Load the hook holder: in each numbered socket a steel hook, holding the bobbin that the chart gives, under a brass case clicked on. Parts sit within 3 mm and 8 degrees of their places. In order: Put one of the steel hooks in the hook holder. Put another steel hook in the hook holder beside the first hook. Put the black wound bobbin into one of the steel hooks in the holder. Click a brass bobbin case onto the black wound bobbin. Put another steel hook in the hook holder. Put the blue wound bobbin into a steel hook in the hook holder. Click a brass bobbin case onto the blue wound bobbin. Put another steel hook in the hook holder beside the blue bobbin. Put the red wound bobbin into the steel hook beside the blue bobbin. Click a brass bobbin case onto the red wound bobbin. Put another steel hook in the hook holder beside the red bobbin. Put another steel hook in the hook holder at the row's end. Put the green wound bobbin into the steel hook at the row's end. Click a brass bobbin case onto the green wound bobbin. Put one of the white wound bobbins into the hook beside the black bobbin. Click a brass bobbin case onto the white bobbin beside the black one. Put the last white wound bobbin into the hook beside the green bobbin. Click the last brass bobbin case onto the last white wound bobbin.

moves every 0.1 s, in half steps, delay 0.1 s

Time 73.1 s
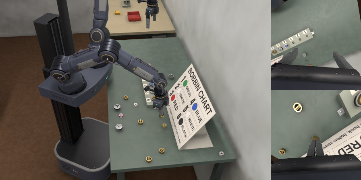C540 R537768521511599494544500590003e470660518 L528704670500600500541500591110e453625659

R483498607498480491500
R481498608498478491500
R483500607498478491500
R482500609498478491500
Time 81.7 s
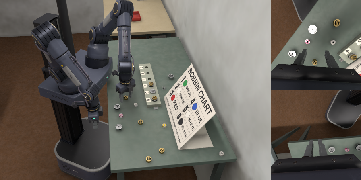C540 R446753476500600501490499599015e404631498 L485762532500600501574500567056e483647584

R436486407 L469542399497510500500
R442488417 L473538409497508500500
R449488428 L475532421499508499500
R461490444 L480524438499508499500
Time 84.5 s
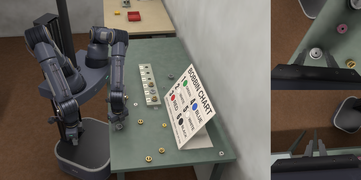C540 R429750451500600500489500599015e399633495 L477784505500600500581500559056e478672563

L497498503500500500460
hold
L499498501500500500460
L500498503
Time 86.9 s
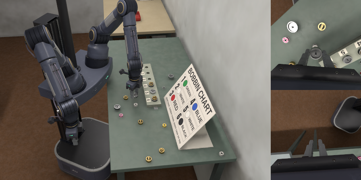C540 R429750451500600500489499599015e399633495 L501769561500600500553500585039e491642602

L543498606500484500500
L544498603500484500500
L544500603501484499500
L544500603501484499500
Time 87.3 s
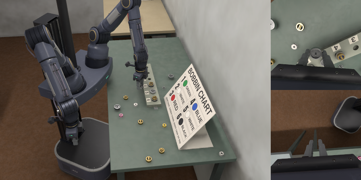C540 R429750451500600500489500599015e399633495 L511769583500600500543500590039e495640616

L544498603500484500500
L544498603500484500500
L538498594500484500500
L535500581500486500500
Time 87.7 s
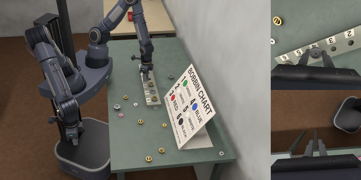C540 R429750451500600500489500599015e399633495 L520769603500600500532500595039e497640631

L526498562500488500500
L517498543501490499500
L509498522501494499500
hold
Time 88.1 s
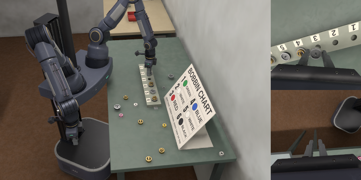C540 R429750451500600500489500599015e399633495 L525769615500600500524500597039e497640636

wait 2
L497498503
L497502503
L498518504
L497536505
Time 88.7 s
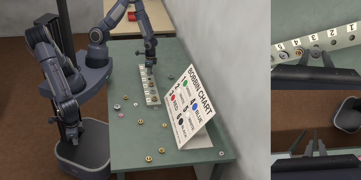C540 R429750451500600500489500599015e400633495 L525769615500600500524500597039e498641636

L498540504
L499532501
L499524501
L499520501
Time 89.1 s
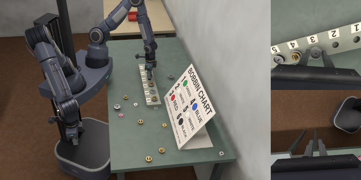C540 R429750451500600500489500599015e399633495 L525777616500600500524500597039e503645633

L499518501
L499516501
L499510501
hold
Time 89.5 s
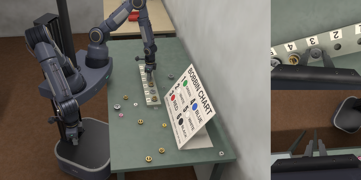C540 R429750451500600500489500599015e399633495 L525781616500600500524500597039e505648631

hold
L499500501500500500512
hold
hold
hold
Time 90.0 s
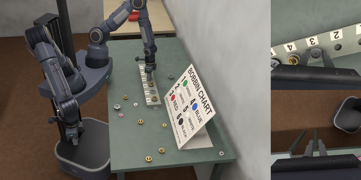C540 R429750451500600500489500599015e400633495 L525781616500600500524500597049e505648631

hold
hold
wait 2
L499480501500506500500
L503460500500514500500
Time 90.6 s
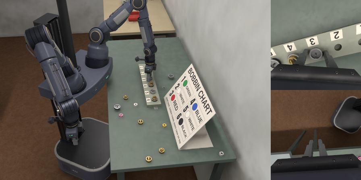C540 R429750451500600500489500599015e399633495 L525779616500600500527500596051e505647632

L522450491500524500500
L544456480500530500490
L567472467500532500500
L582490459500530500500
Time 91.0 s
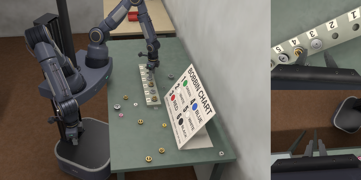C540 R429750451500600500489500599015e400633495 L535771610500600500546500589041e502645636

L587500457500530500500
L592504456500532500500
L589504456499532499500
L586506458499530499500
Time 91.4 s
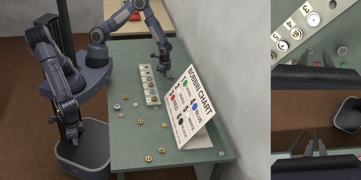C540 R429750451500600500489500599015e399633495 L552772602500600500563500578041e510654634

L580504461499530499500
L570504464500530500500e533556489
L552502475500526500500e526544493
L535502485499520499500
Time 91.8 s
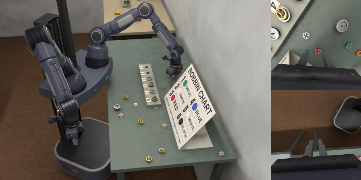C540 R429750451500600500489500599015e399633495 L566773595499600500577500564041e517665631

L517500493499512499500
hold
hold
hold
L500522503
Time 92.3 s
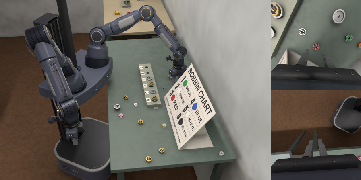C540 R429750451500600500489500599015e400633495 L569773594500600500581500559041e518667631

L500546503
L498556504
L499546501
L499530501
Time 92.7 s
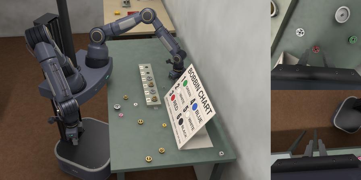C540 R429750451500600500489500599015e400633495 L569782594500600500580500559041e521672629

L499518501
hold
hold
hold
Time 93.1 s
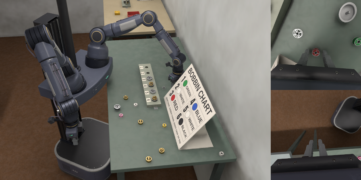C540 R429750451500600500489500599015e400633495 L569785594500600500580500559041e521674629

L499498501500500500460
hold
hold
hold
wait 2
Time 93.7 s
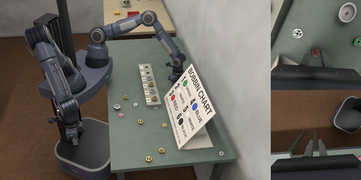C540 R429750451500600500489500599015e400633495 L569785594500600500580500559024e521674629

hold
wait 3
L499478501499494499500
L496456501499484499500
L485436508500476500500
